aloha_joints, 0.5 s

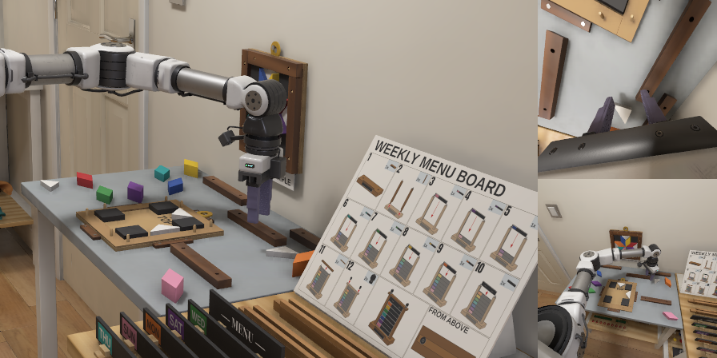R joints -31 89 93 85 91 87 -14, 804 -112 69, -1 1 -100, 64 77 0, 46. Torso joints 592. Base. Camera 294 -1666 598, 31 91 -27, 95 -31 4
[-0.544, 1.550, 1.623, 1.486, 1.585, 1.527, -0.243, 0.42, 0.592, 0.000, 0.000, 0.000]

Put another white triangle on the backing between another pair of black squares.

[-0.358, 1.518, 1.639, 1.258, 1.602, 1.494, -0.397, 0.42, 0.592, 0.000, 0.000, 0.000]
